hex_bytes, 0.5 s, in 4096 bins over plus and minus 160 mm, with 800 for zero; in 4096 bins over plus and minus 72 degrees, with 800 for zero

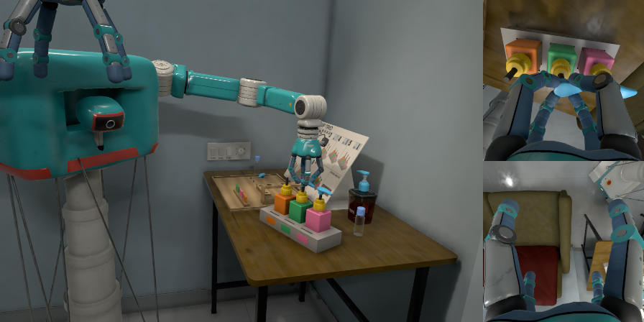R -195 6 410, 0 100 0, 54 0 84, 126, tips 0 -73 123, 72 0 123, 0 72 123, -72 0 123. L 196 305 957, 0 100 -2, 100 0 -4, 21, tips 0 18 123, 15 0 121, 0 -16 122, -19 0 123. Base. Camera 1222, 1 26 97, 100 -3 0

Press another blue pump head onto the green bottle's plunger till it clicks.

8008008008008008000008008008008008008008008008008008008007F57FC8107F48028E3F2D800800800800800800800800800800800800800800800
